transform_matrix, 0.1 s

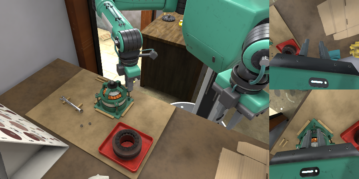R 504 -4 921, 0 0 -100, 10 99 0, 17. L 406 352 1062, -1 0 -100, 0 100 0, 30. Base. Camera 754 502 1446, -35 -63 -69, -89 46 2
right matrix: -0.995 0.100 0.000 0.504 0.100 0.995 -0.004 -0.004 0.000 -0.004 -1.000 0.921; gripper: 0.017
left matrix: -1.000 -0.001 -0.008 0.406 -0.001 1.000 0.001 0.352 0.008 0.001 -1.000 1.062; gripper: 0.030
base: 0.000 0.000 0.000

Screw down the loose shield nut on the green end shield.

right matrix: -0.924 -0.381 0.000 0.504 -0.381 0.924 -0.003 -0.004 0.001 -0.003 -1.000 0.920
left matrix: -1.000 -0.001 -0.008 0.406 -0.001 1.000 0.000 0.352 0.008 0.000 -1.000 1.061
